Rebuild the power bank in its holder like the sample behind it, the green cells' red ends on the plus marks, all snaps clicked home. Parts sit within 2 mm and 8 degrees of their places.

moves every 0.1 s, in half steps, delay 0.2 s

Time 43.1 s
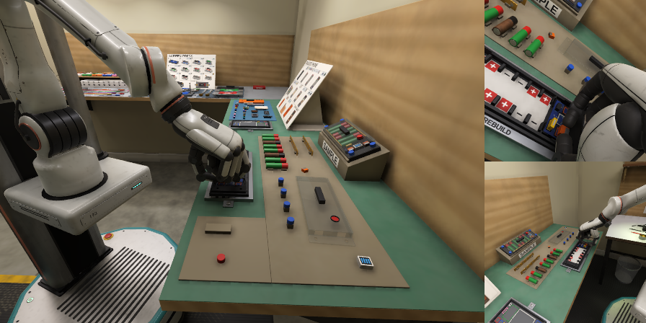C528 R488577365499600501600501493004t524550654i526585656m509564589r486561579l469559572e371465394

Rt500496501i499503500m500499508r500497509l501497507
Rt500497501m500499508r500499507l500498505
Rm500500508r500499504l501498508
R500498497m500499508r500500503
R500486497m500498506l501499506
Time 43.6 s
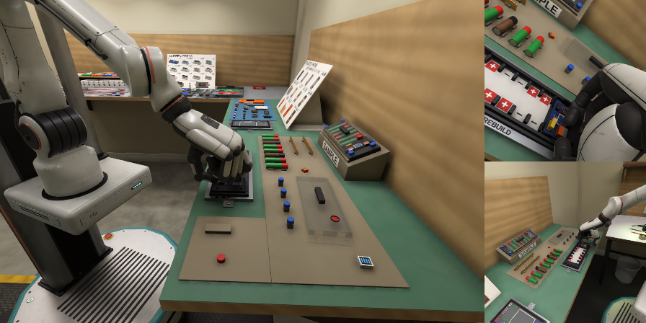C528 R488577365499600501600501493010t524545655i525589656m509563598r486559587l469556578e371465394

R513480503500498500500m499500503r500500503l500500503
R530484508500494500500m499500502r500500503
R554494518500490500500r500500503
R577498527500484500500m500500501l501500501
R592502532500482500500r500499502
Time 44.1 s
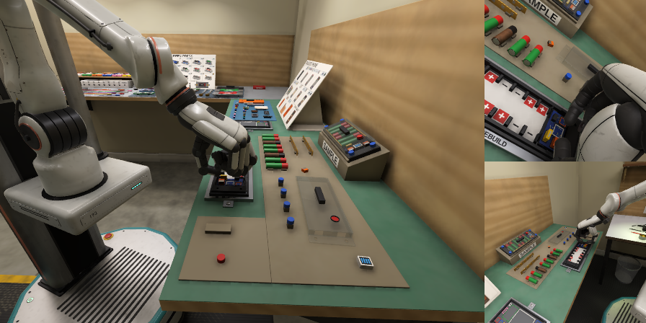C528 R492573367499600501600501496010t524544655i525589656m509561605r486558591l469556584e371465394

R596504534502480499500
R596504537502480499500
R598502536500480497500
R594502534502482496500
R594502534502482496500
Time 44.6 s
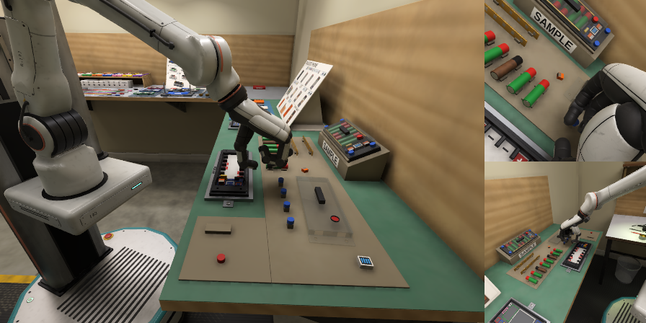C528 R516573376497600500599503514009t524544655i525589656m509561605r486557593l470555585e392467388

R595504535502480496500
R594508534502482496500
R581514529503484497500
R558522519502488499500
R537520510502494496500
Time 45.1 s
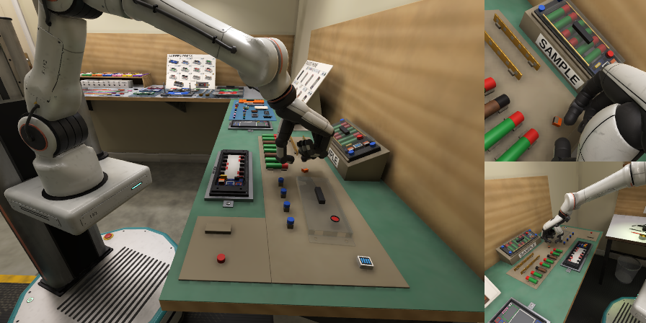C528 R541573386498600500595502531009t524544655i525589656m509561605r486557593l470555585e414476386

R515512503502498496500
hold
hold
R500504497
R500518497502502499500
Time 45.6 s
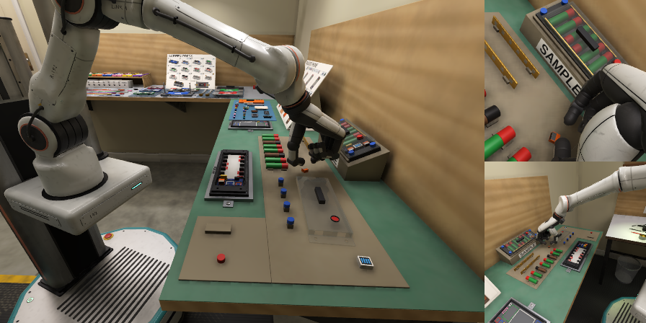C528 R547576389499600501593501536009t524544655i525589656m509561605r486557593l470555585e422481385

R499530498502504499500
R499536498500504500500
R502530499
R500520497
R500508497
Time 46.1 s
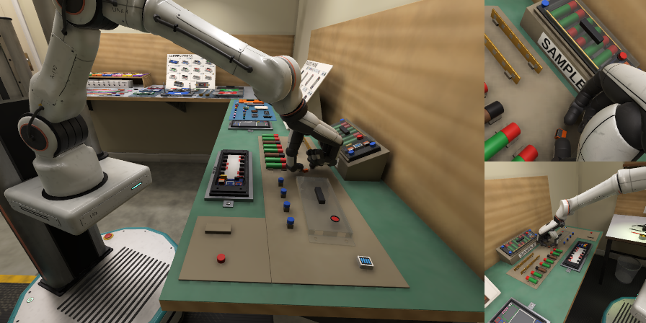C528 R547582389499600501594500533009t524544655i525589656m509561605r486557593l470555585e423481386

Ri500500501
hold
Rt500503500i500498501
Rt500505500i500495500
R500506497500500500500
Rt500503500i500495500
Rt500502500i500496500
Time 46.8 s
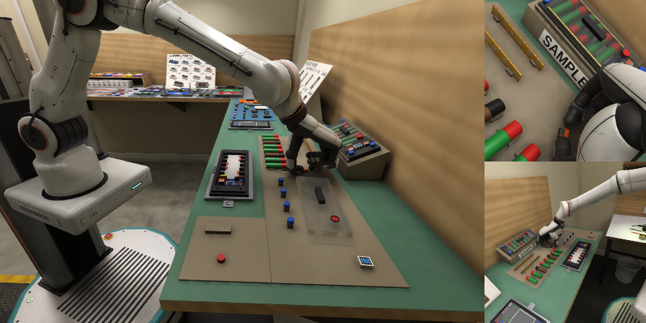C528 R547582389500600501594500533004t524548655i525586656m509561605r486557593l470555585e423481385

Rt500502500i500496501
Rt500503500i500496501
Rt500500499i500499499l500500499
Rt501502498i501498498m500500497r500500497l500500497
Rt501503498i501497498m500500495r500500496l501500496
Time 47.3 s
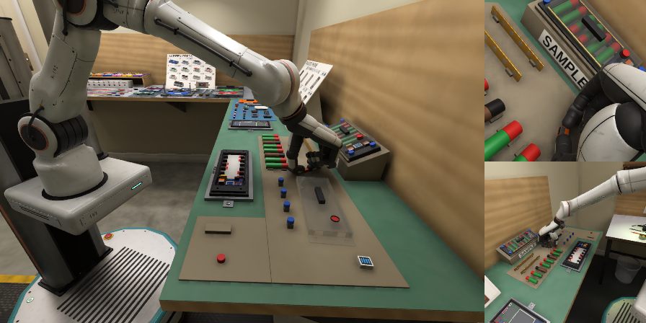C528 R547582389500600501594500533000t524550655i526582657m509561605r486557593l470555585e423481385

R502500499t501504498r500500496l501501496
R502474499i500497499m500500495r500500496l501501496
R500450497500502500500m500500496r500500496l501501496
R495448494500514500500i500496499m500500496r500501496
R488468492500528500500t500503499m500500496r499501496l500501497
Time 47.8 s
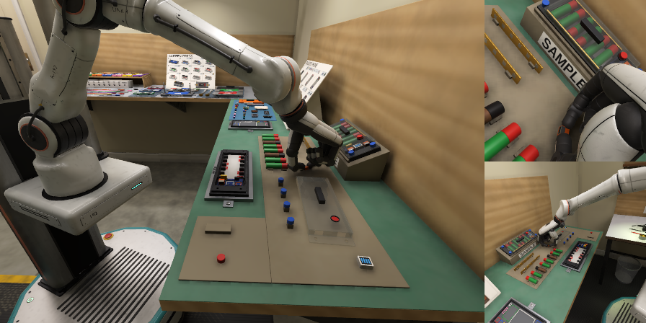C528 R547577389500600501595500533000t525551654i526582656m509562598r486557587l470557579e421480386

R484486490500538500500m500500496r499501496l500501497
R480498488500542500500t500504499m500500496r499501496l500501497
R478504490498542501500i501496498m500501496r500501497l500501497
R480504488498544501500
R480502488498544501500m500502498r500502498l500501498
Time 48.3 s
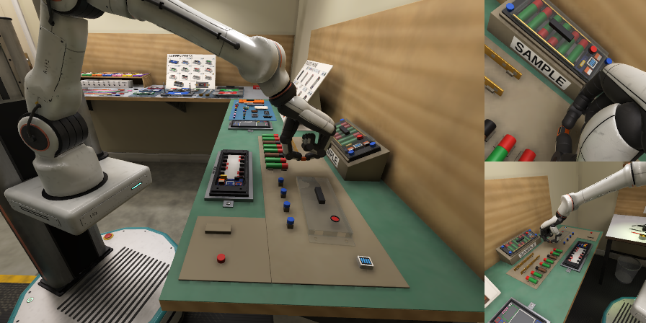C528 R543572387500600501600500503000t525551654i526581656m509562592r486558582l469558574e414475389

R480504488498544501500
R480504488498546501500
R478504487498548501500
R476504486498554501500
R472504485498562501500
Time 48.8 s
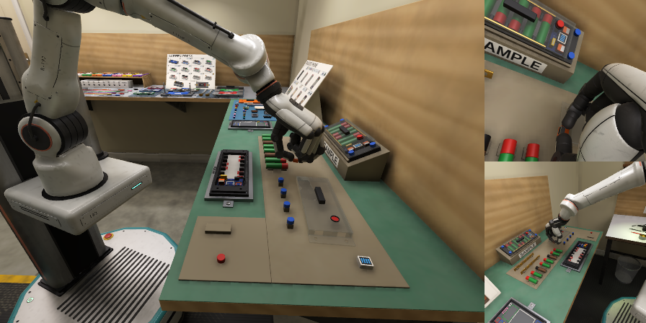C528 R537572384500600502592501462000t525551654i526581656m509564590r486560580l469559572e408472392

R470504483497566503500
R470504483498566504500
R470504486498566504500
R470504483498566504500
R470506483498566504500
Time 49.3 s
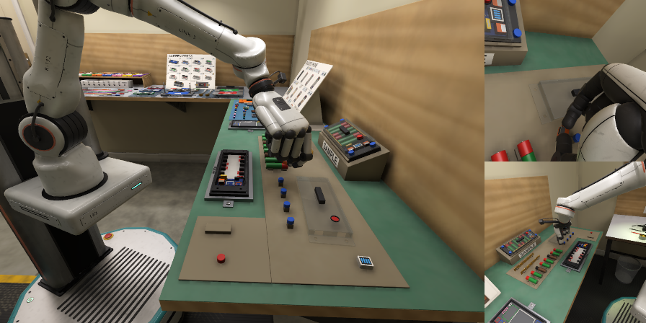C528 R528572380501600501551501414000t525551654i526581656m509564590r486560580l469559572e410473396

R469508484500564503500
R467506486500566503500
R469504484501566504500
R472506485501566504500
R470508483499564506500
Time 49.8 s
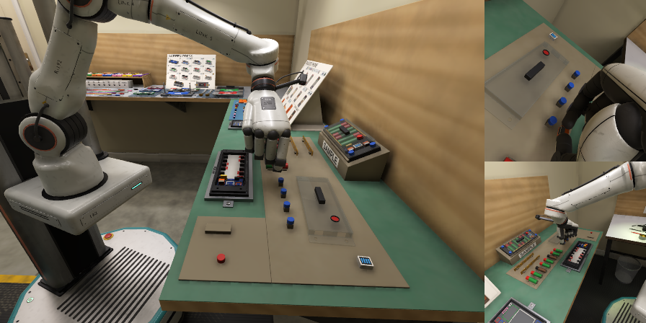C528 R519572376502600501491501400000t525551654i526581656m509564590r486560580l469559572e418478398

R469508484501564504500
R469506484501566504500
R469506484501566504500
R469506484503566503500
R469506484503566503500
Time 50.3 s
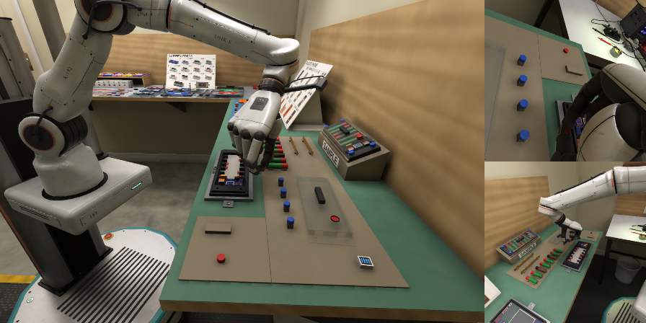C528 R511572373501600500435500424000t525551654i526581656m509564590r486560580l469559572e428484396

R469506484503568503500
R470506483503566503500
R472506485503562503500
R476506486501554502500
R477506488501546502500
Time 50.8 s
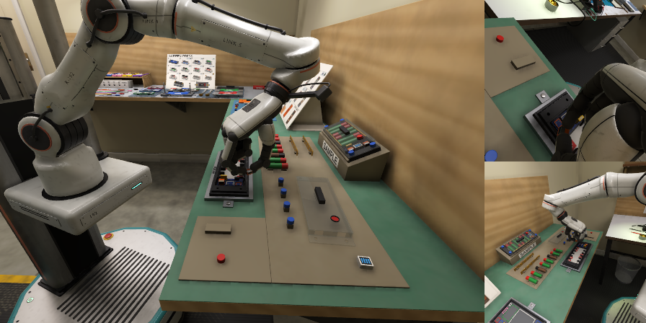C528 R503572369500600500403500474000t525551654i526581656m509564590r486560580l469559572e433489389

R481510490501536502500
R488518492501526502500
R493518495501516502500
hold
hold
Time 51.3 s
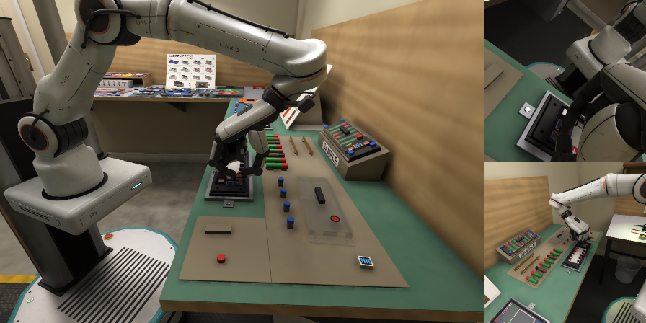C528 R498574367500600500400500504000t525551654i526581656m509564590r486560580l469559572e432489385

hold
hold
R503506497503506500500
R505510496503510500500
R503514497
R502514499500502500500
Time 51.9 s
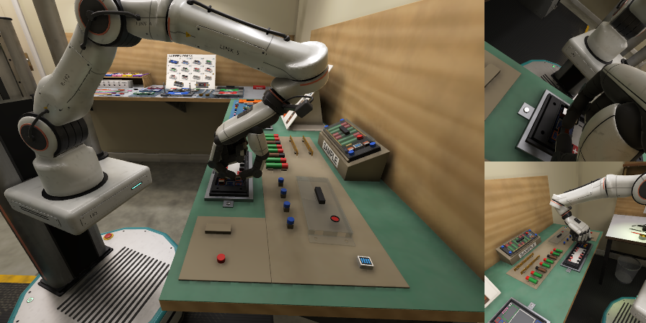C528 R498575367499600501400499509000t525551654i526581656m509564590r486560580l469559572e433490384

R502510499
Rt501503499i501495497m500500499r499501500
hold
hold
hold
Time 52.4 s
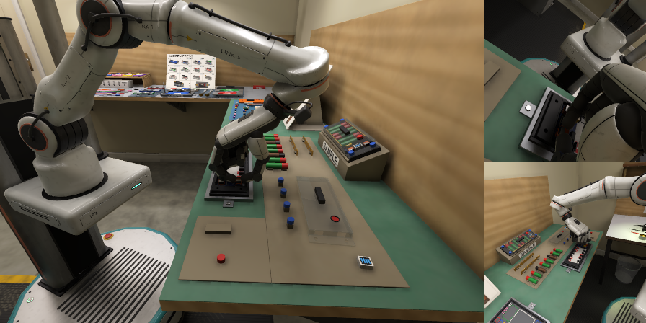C528 R498577367499600501400499510000t525551654i526581656m509564589r485561580l469559572e434490383

R500504497t500503499i501497498
Rt500501500i500499500
Rt500499500i500501500
Rt500498500i500501500
Rt500498500i500502500
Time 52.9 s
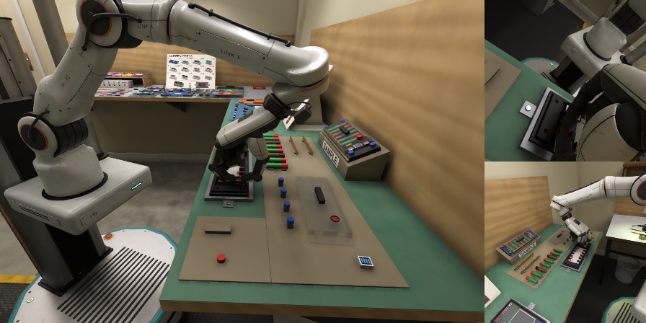C528 R498577367499600501400499510001t525550655i526582656m509564589r485561580l469559572e434490383

Rt500497500i499502500
Rt500494500i499506500m500499503r500499502l500499502
Rt500493500i499507500m500499508r500498506
Ri499507500m500497510r500498505l501497507
Rt499498500i499506501m500498510r500498509l501499504
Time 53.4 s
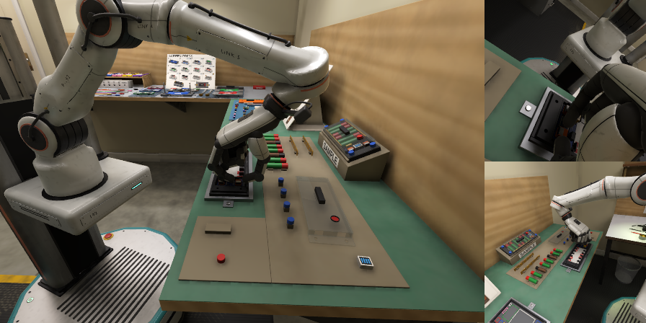C528 R498577367499600501400499510010t525544654i525587656m509563592r486559582l468558574e434490383

Ri499505501m500500508l501498508
Rm500501506r500499507
R500502497m500501503r500500503l501499505
R500492497r500500502
R503482495i499502501m500500501
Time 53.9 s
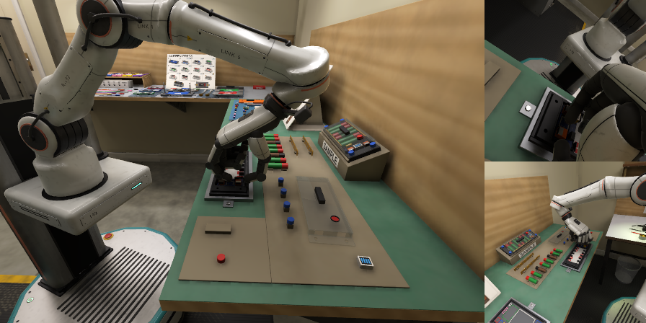C528 R498577367499600501400499510014t524542654i525592656m509561605r486557593l469555583e434490383

R516480484499492498500i500499500r500500501l501500501
R530488470497480500500i500498500
R547498450494466499500
R564502433492456499500
R572504427489450499500
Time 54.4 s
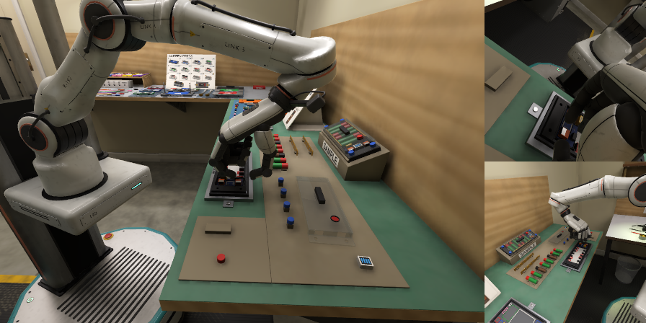C528 R503572363499600499400499499014t524542654i524593657m509561605r486557594l470555584e435492383

R577504420487446497500
R575504419488446495500
R577502417488446492500
R577502417489446491500
R577502417489446491500
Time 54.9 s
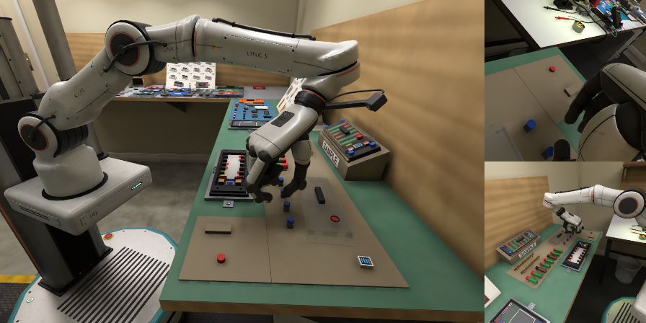C528 R524573340504600491414499449014t524542654i524592657m509561605r486557594l470555585e446505382

R575502419491446489500
R575502422491446486500
R569502427493452488500
R558506438494460490500
R546516449497468490500
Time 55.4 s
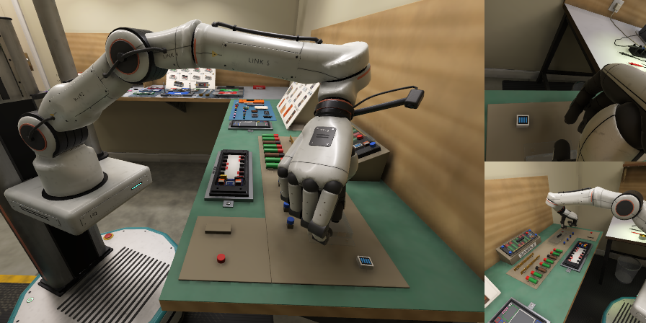C528 R541573322514598490444500417014t524542654i524592657m509561605r486557594l470555585e446507378

R533522465497478490500
R519518479496488493500
hold
R503502497
hold
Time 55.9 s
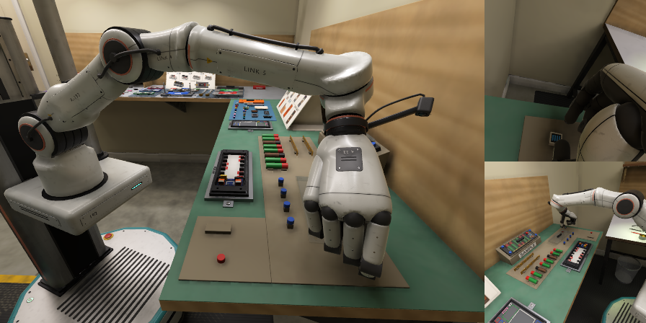C528 R550576312522597492462500407014t524542654i524592657m509561605r486557594l470555585e445506375

R503508497
R509522495500498500500
R513534494
R510540494
R505530496
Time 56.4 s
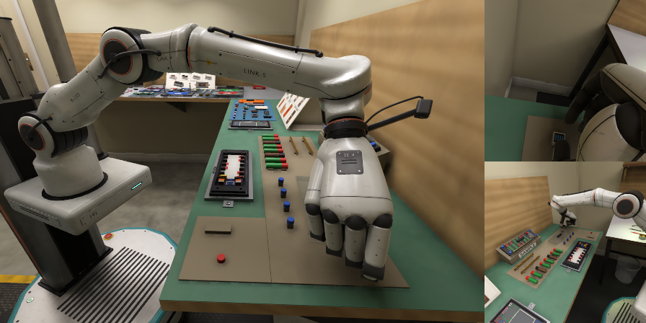C528 R552580312522597492463500407014t524542654i524592657m509561605r486557594l470555585e446508374

R502520499
hold
hold
Rt500504500i500495500
hold
hold
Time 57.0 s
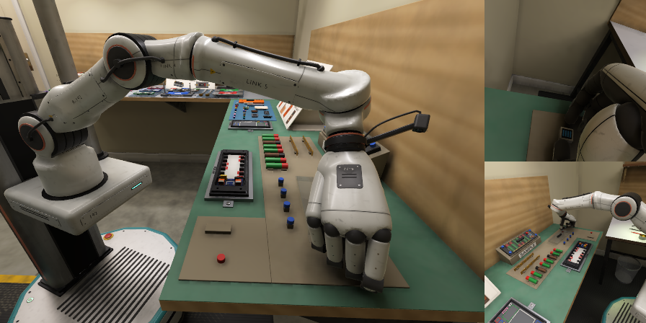C528 R552583312522597491463500407013t524542654i524592656m509561605r486557594l470555585e447509374

Rt500502500i501496500
Ri501496501
Rt500502501i501496501
Rt500503501i500496501
Rt500499500i499500500
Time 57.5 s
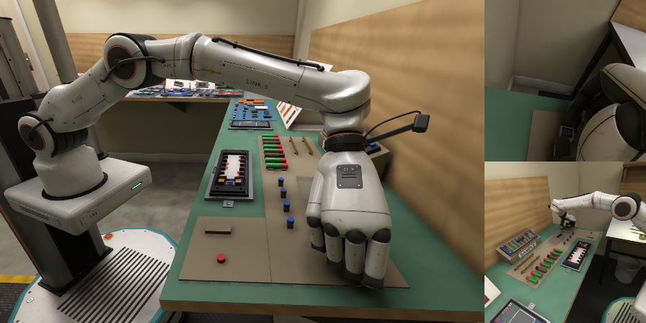C528 R552583312522597491463500407005t525547654i526584657m509561605r486557594l470555585e447509374

Rt500501499i500498498m500500498r500500498l500500498
Rt500503498i500497497m500499495r500500496l501500496
R500492497r500500496
R500466497t500504499i501496499m500500495r500500496l501501496
R491450508500498500500t500503499m500500495r500500496l501501496
